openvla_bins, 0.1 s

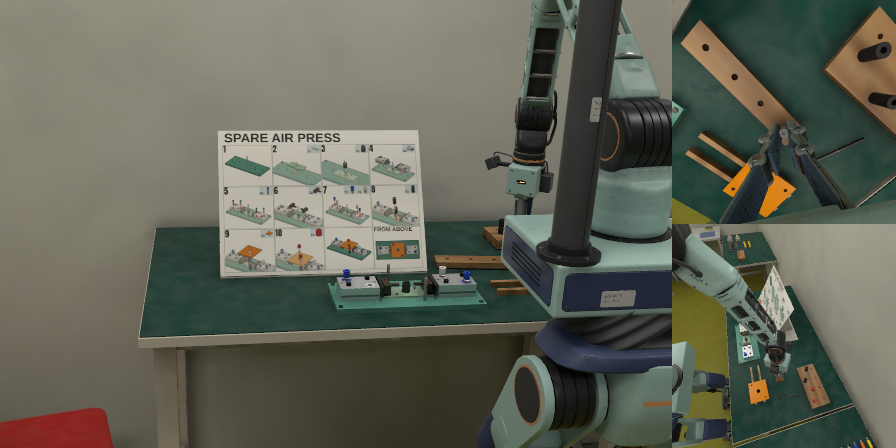R 384 47 1744, -3 94 33, 43 -29 85, 11. Base. Camera 649, 3 -94 -33

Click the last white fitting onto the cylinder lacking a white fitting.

126 117 123 128 128 128 0 128 128 128
